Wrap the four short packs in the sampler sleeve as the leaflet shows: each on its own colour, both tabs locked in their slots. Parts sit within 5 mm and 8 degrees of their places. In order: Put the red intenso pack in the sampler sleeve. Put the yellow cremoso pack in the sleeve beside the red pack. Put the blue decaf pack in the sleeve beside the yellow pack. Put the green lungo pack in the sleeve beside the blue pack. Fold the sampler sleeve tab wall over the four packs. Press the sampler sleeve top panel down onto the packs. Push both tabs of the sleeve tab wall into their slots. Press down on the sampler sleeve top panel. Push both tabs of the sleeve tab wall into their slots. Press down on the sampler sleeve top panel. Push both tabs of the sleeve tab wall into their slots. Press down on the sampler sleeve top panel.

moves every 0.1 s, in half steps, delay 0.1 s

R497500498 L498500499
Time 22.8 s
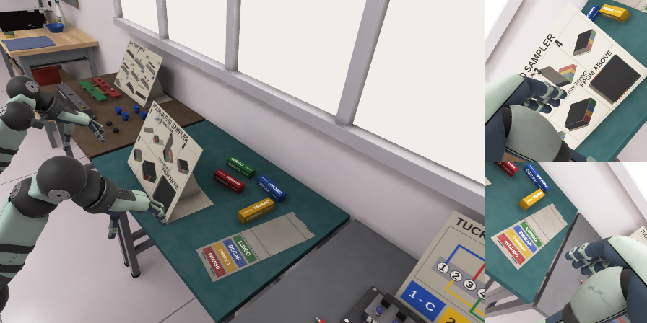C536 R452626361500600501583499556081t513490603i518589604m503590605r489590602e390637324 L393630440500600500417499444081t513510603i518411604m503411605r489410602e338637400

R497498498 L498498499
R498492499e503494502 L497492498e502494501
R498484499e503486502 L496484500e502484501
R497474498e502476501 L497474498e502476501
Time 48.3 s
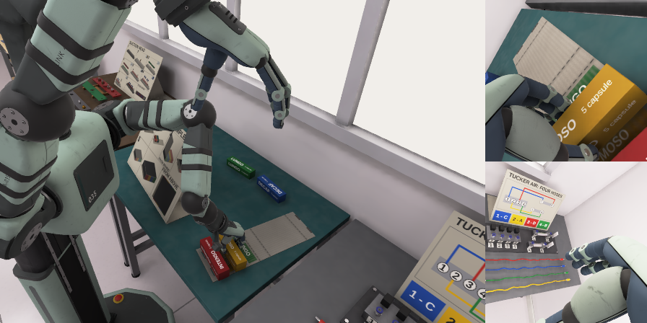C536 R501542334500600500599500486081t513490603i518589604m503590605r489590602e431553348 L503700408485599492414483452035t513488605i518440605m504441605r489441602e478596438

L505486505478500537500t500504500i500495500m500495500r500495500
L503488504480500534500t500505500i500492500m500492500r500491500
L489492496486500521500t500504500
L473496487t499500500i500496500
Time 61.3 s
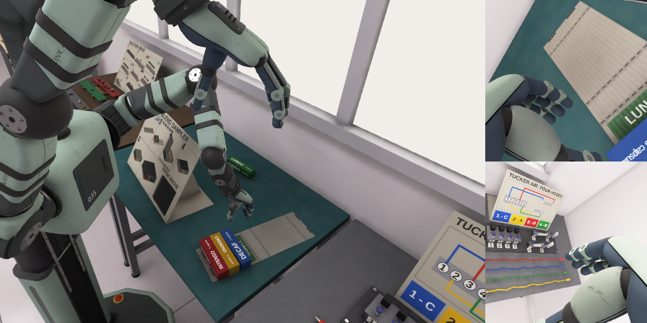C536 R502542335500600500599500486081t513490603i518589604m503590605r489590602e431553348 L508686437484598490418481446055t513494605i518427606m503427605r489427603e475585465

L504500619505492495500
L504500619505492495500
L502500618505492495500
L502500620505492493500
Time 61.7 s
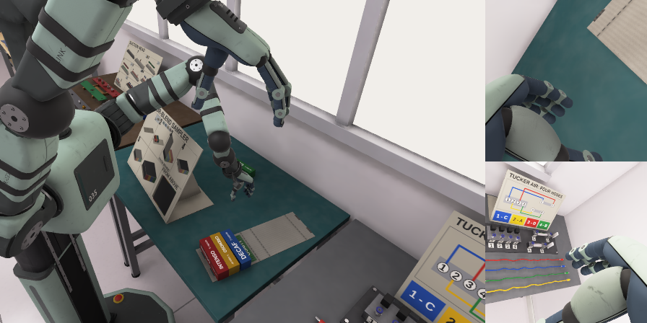C536 R501542335500600500599500486081t513490603i518589604m503590605r489590602e431553349 L510686459488599492420486441055t513494605i518427606m503427605r489427603e470584483

L502500620505492493500e459514585
L500500620505490493500e455518584
L500500618505490493500e451518576
L497500616507490493500e450518568
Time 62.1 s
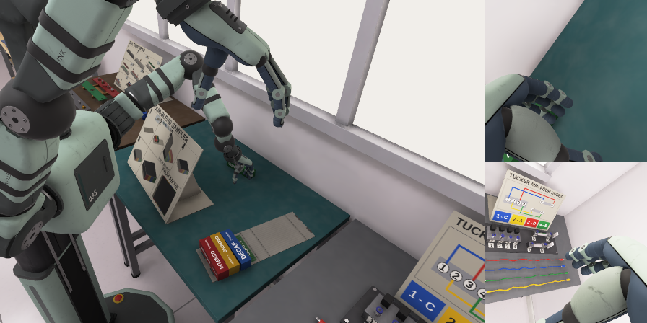C536 R502542335500600500599500486081t513490603i518589604m503590605r489590602e431553348 L511686484493600494424491436055t513494605i518427606m503427605r489427603e460587501

L494500619507490493500e447522565
L493500617507490493500e444526561
L493508613507490493500
L493518603505490495500
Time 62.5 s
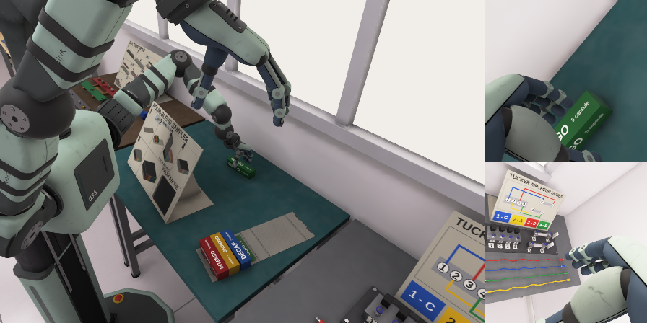C536 R501542335501600500599499486081t513490603i518589604m503590605r489590602e431553348 L510688511499600499429498430055t513494605i518427606m503427605r489427603e448592514

L495532570503494495500
L498538535
L498528511
hold
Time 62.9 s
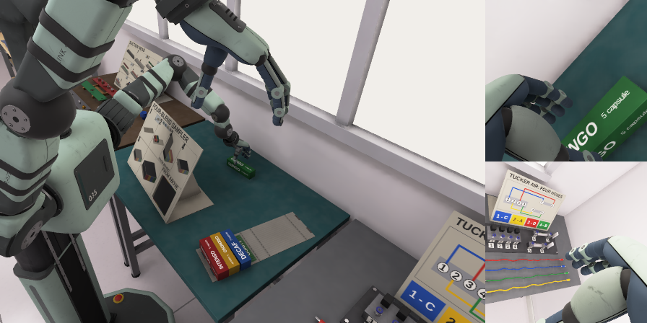C536 R502542335500600500599500486081t513490603i518589604m503590605r489590602e431553348 L510695519500600500430500429055t513494605i518427606m503427605r489427603e446598517

L497498496
hold
hold
hold
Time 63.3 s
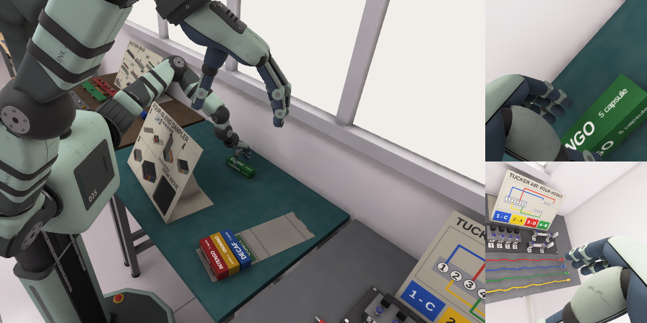C536 R501542335500600500599500486081t513490603i518589604m503590605r489590602e431553348 L510694519500600500430500429055t513494605i518427606m503427605r489427603e446598517

hold
L497498496
hold
hold
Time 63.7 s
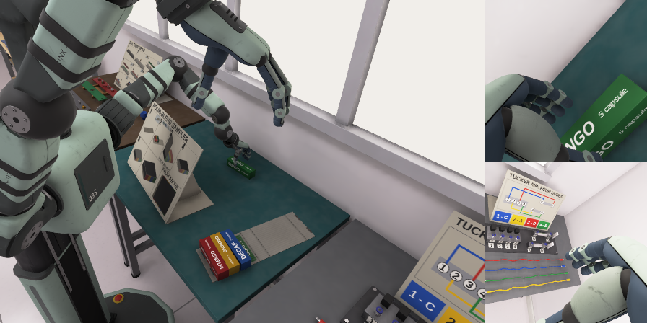C536 R501542335500600500599500486081t513490603i518589604m503590605r489590602e431553348 L510694518500600500430500429055t513494605i518427606m503427605r489427603e446598517

hold
L498506498t500497500i500502500m500504500r501503500
L500516498t500496500i500503500m500505500r501505500
L500522498t500495500m500505500
L500524498t500496500i500504500m500505500r500505500
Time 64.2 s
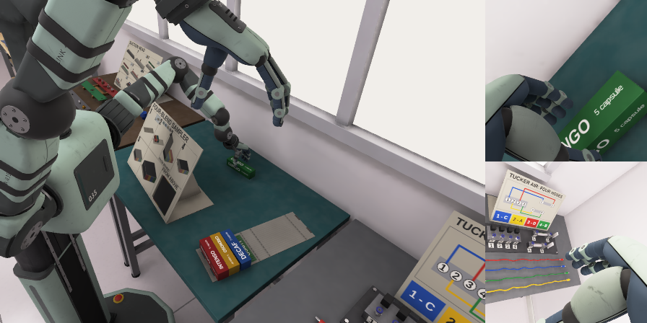C536 R501542335500600500599500486081t513490603i518589604m503590605r489590602e431553348 L510698518500600500430500429048t513491605i518429606m503431605r490431603e448599517

L498520498t500496500i500504500m500505500r500505500
L496514499t500496500i500504500m500505500r500505500
L498506498t500496500i500505500m500505500r500505500
L498502498t500496500i500505500m500505500r500506500
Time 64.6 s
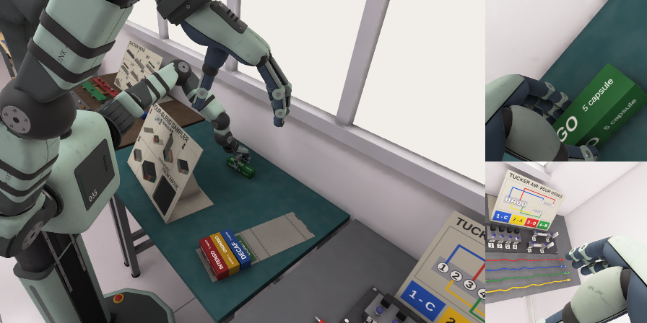C536 R501542335500600500599500486081t513490603i518589604m503590605r489590602e431553348 L510701518500600500430500429039t513487605i518434606m503437605r490436603e450601516

Lt500496500i500506500m500505500r500506500
L498498498t500495500i500506500m500505500r500506500
Lt500500499i500507500m500500499r500501499
L498496498i500507500m500499500
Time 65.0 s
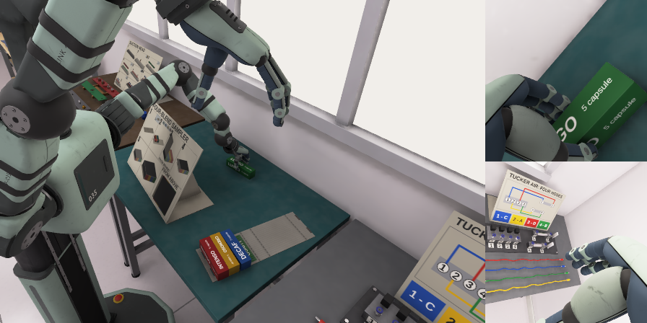C536 R501542335500600500599500486081t513490603i518589604m503590605r489590602e431553348 L510701518500600500430500429033t513486605i518440606m503440606r490441603e450601516

L497472496t500492499i500504499m500503499r500502499
L500446488t501483497i500506498m500505499r500501500
L504436458500502500500t502477496i499508497m500507498r500502500e500468490
L511442427500506500500t501480496e525466471
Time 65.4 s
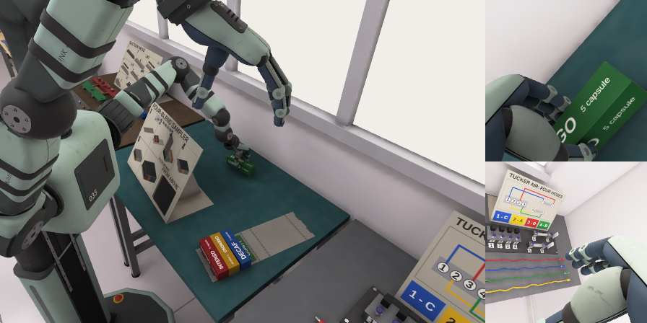C536 R501542335500600500599500486081t513490603i518589604m503590605r489590602e431553348 L511692513500600499429500429031t513484604i518441606m503441605r490441602e448596516

L516462403500508502500i499510497r500503499e548468452
L520484390502510502500i500511497
L517496385500510500500
L513496386500510500500
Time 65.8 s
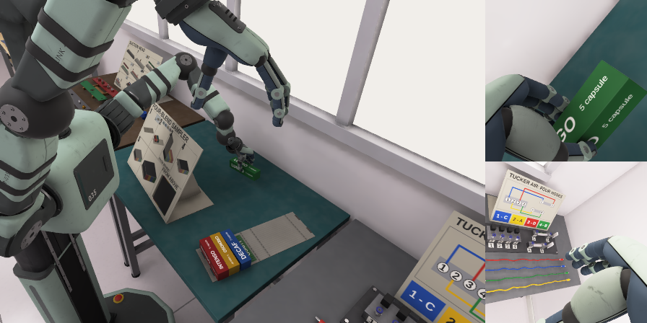C536 R502542335500600500599500486081t513490603i518589604m503590605r489590602e431553348 L515689491500600500425500434030t513484605i518441605m503441605r490442602e459591504

L510496388500510500500
L507496387500510500500
L507496387498510500500
L505498383498510500500e543504415
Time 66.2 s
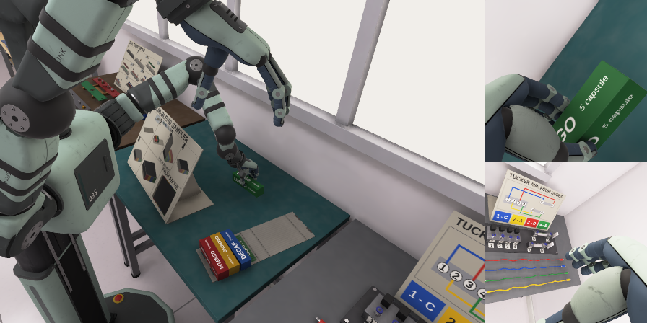C536 R501542335500600500599500486081t513490603i518589604m503590605r489590602e431553349 L517688468500600500420500440030t513484605i518441605m503441605r490442602e470588487

L505498385500508500500e538506411
L503498385500508500500e533508406
L501496386500508500500e525508406
L499498386500508500500
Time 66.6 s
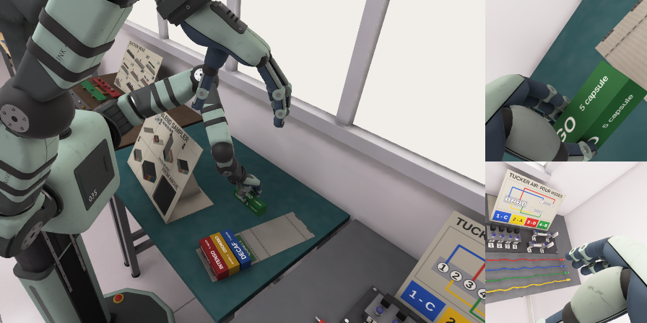C536 R502542335500600500599500486081t513490603i518589604m503590605r489590602e431553348 L518688447500600500417500444030t513484605i518441605m503441605r490442602e477589468

L499498388500510500500
L500500390500510498500
L501510396500510498500t499482496
L501522408500508500500
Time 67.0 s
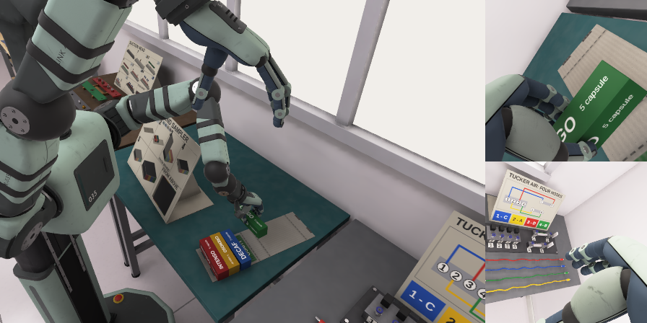C536 R501542335501600500599500486081t513490603i518589604m503590605r489590602e431553348 L518689424500600500414500450030t513484605i518441605m503441605r490442602e478592449

L501536441
L499542474
L497530496
hold
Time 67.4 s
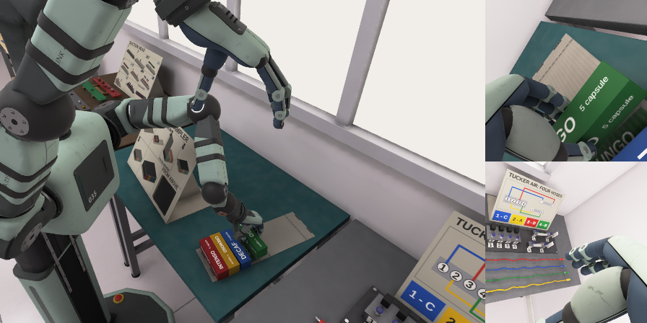C536 R502542335500600500599500486081t513490603i518589604m503590605r489590602e431553348 L518697416500600500413500451030t513484605i518441605m503441605r489442602e479599441

hold
hold
hold
hold
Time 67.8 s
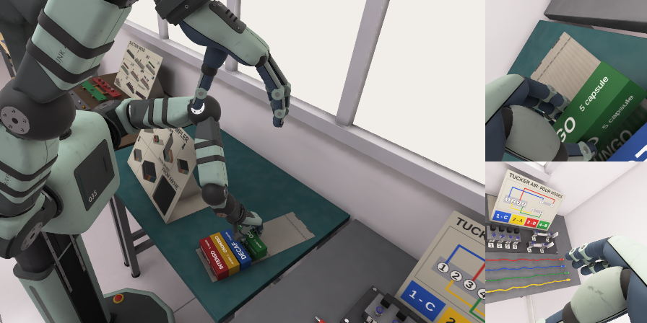C536 R501542335501600500599500486081t513490603i518589604m503590605r489590602e431553348 L518697416500600500413500451030t513484605i518441605m503441605r489442602e479599441

hold
L501498504
hold
L498498502
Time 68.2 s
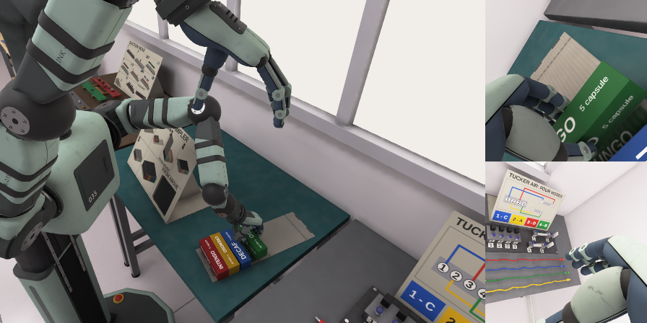C536 R501542335500600500599500486081t513490603i518589604m503590605r489590602e431553348 L518697416500600500413500451030t513484605i518441605m503441605r489442602e479599441

hold
hold
L498508500505506503500
L500518502509510506500
L498520502507508505500
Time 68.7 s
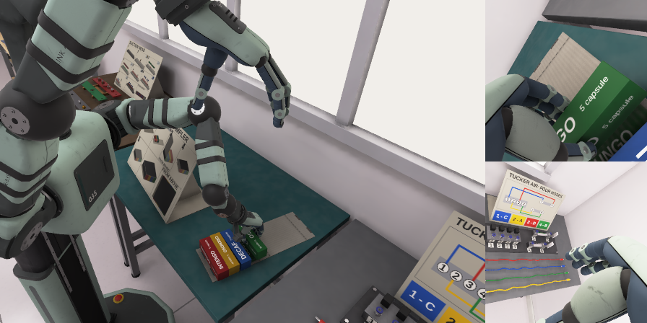C536 R501542335501600500599500486081t513490603i518589604m503590605r489590602e431553348 L518699416498600503411499454030t513484605i518441605m503441605r489442602e479600440

L498514502
L498508502
L498504500
hold
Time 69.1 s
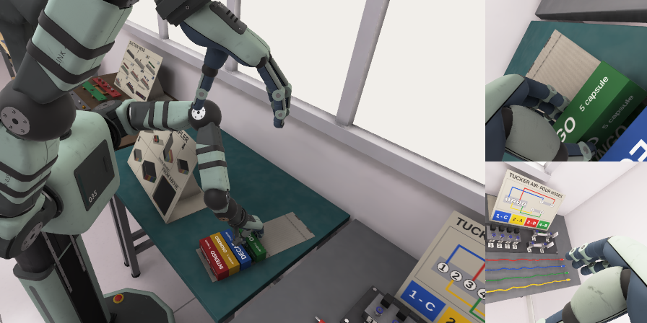C536 R501542335500600500599500486081t513490603i518589604m503590605r489590602e431553348 L519701417497600504410499456030t513484605i518441605m503441605r489442602e479602439

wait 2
L496498501t499491498i500505499m500503499r500501500
L494498499498500502500t501500500i500501500m500501500r500501500
L496494499487494508500t500501500i500499500m500499500r500499500
L500488502477490519500
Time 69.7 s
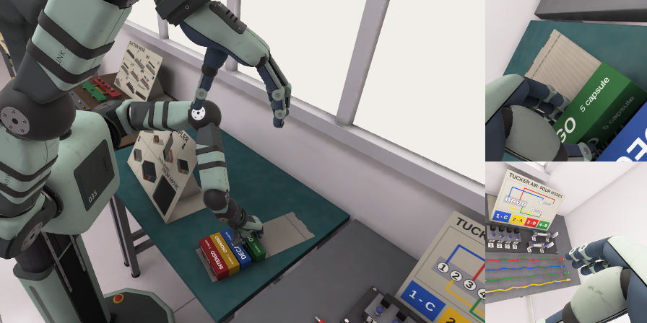C536 R501542335500600500599500486081t513490603i518589604m503590605r489590602e431553348 L518701416496600503411498455033t513486605i518441605m503441605r489441602e480601441

L505484505475492527500t499500500i500499500m500498500r500498500
L505484505478498533500i500499500m500498500r500498500
L505486505478500537500t500504500i500494500m500495500r500495500e505506550
L503488504480500534500t500505500i500492500m500493500r500493500
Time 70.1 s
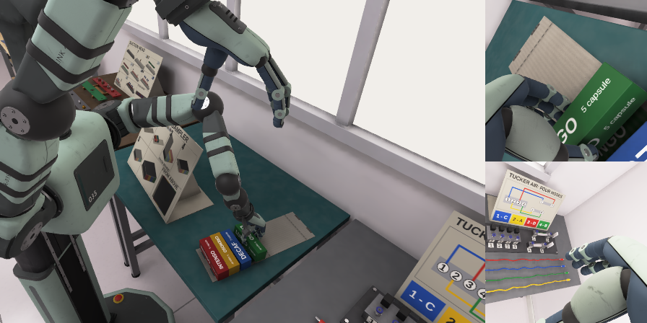C536 R501542335500600500599500486081t513490603i518589604m503590605r489590602e431553348 L518698416476596487416472453036t513487605i518439606m503439605r489439602e481599453

L489492496488500523500t500504500i500494500
L475494488496500509500t500500499r500496500
L473496487t500498500m501499500
L480498490
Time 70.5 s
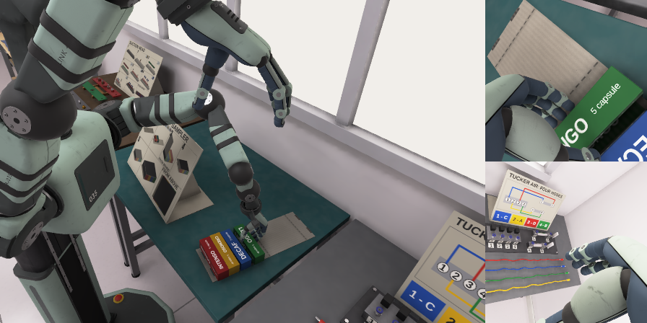C536 R502542335500600500599500486081t513490603i518589604m503590605r489590602e431553348 L516697415463591479421458456046t513490604i518432606m503432605r489433602e481599455

L487500494
L491500498
L496500499
hold
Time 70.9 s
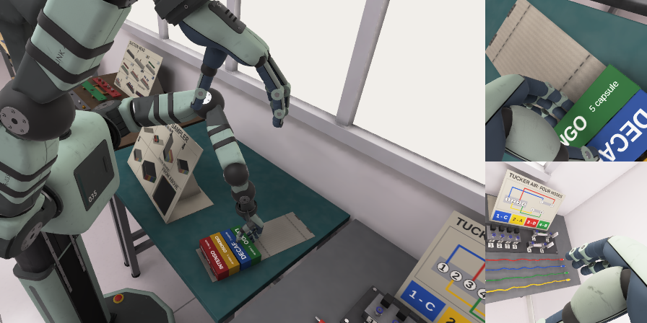C536 R501542335500600500599500486081t513490603i518589604m503590605r489590602e431553348 L513697413463591479421458456044t513489605i518432606m504432605r489432602e481599455

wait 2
L496498501
hold
L496498501
L496496499
L502478502505500493500
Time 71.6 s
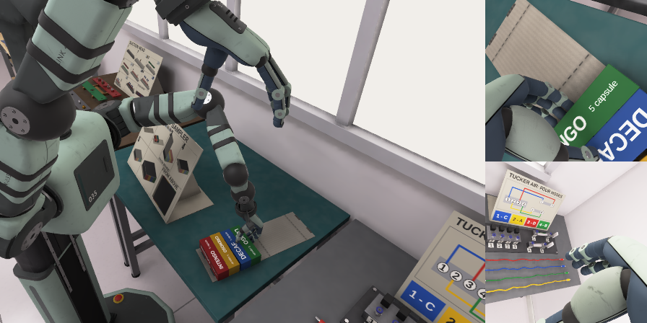C536 R501542335500600500599500486081t513490603i518589604m503590605r489590602e431553348 L513697413463591479421458456044t513489605i518432606m504432605r489432602e481599455

L507458505507500484500
L503444504512500477500
L496444503514500475500
L496464501509500484500
